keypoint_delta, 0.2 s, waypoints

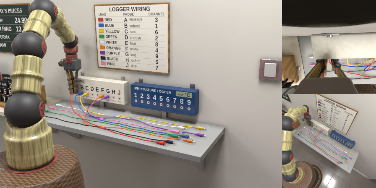R -387 452 1680, -1 100 0, 87 0 -49, 11. Base. Camera 549, -1 28 96, 100 3 0

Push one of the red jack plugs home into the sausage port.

R500500500493501509512501498 B500500500
